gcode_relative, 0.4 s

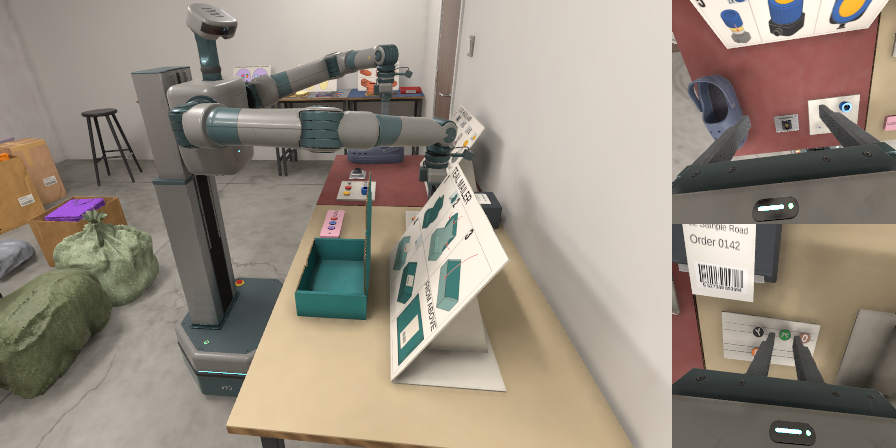R 764 -237 864, -1 0 -100, -5 -100 0, 34. L 627 242 1030, 0 0 -100, 0 -100 0, 128. Base. Camera 599 -1239 1367, -11 88 -46, 99 10 -4

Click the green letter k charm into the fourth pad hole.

T1 G91 G1 X-0.1 Y0.6 Z-0.7
